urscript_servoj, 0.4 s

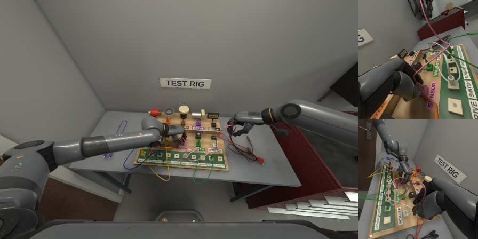R joints -4 97 -6 128 118 -40 -25, 443 -249 192, -8 21 -97, 64 76 11, 3, tips 17 38 123, 24 55 124, 6 58 125, -14 43 56. L joints 45 52 -73 112 58 -28 16, 486 -13 53, -7 -25 -97, -53 83 -17, 2, tips 18 -37 123, 24 -57 125, 6 -54 125, -14 -43 56. Torso joints 749. Base. Head 0 49. Camera 127 0 641, 66 0 -75, 0 -100 0
servoj([-0.0619, 1.6945, -0.1004, 2.2422, 2.0577, -0.7064, -0.4288]) # right
rq_move(248) # right
set_thumb([0.017, 0.038, 0.123]) # right
set_index([0.024, 0.055, 0.124]) # right
set_middle([0.006, 0.058, 0.125]) # right
set_ring([-0.014, 0.043, 0.056]) # right
servoj([0.7780, 0.9131, -1.2781, 1.9616, 1.0042, -0.4946, 0.2737]) # left
rq_move(250) # left
set_thumb([0.018, -0.037, 0.123]) # left
set_index([0.024, -0.057, 0.125]) # left
set_middle([0.006, -0.054, 0.125]) # left
set_ring([-0.014, -0.043, 0.056]) # left
set_torso([0.749])
set_base([0.000, 0.000, 0.0000])
set_head([-0.0001, 0.8485])

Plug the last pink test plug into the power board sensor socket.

servoj([-0.0350, 1.6774, -0.1226, 2.2325, 2.0450, -0.7214, -0.4225]) # right
rq_move(255) # right
set_thumb([0.018, 0.053, 0.118]) # right
set_index([0.023, 0.048, 0.122]) # right
set_middle([0.006, 0.049, 0.121]) # right
set_ring([-0.013, 0.043, 0.056]) # right
servoj([0.7745, 0.8907, -1.2938, 1.9227, 1.0127, -0.4848, 0.2551]) # left
rq_move(255) # left
set_thumb([0.020, -0.058, 0.114]) # left
set_index([0.023, -0.044, 0.119]) # left
set_middle([0.006, -0.042, 0.118]) # left
set_ring([-0.013, -0.042, 0.056]) # left
set_base([0.000, 0.000, 0.0003])
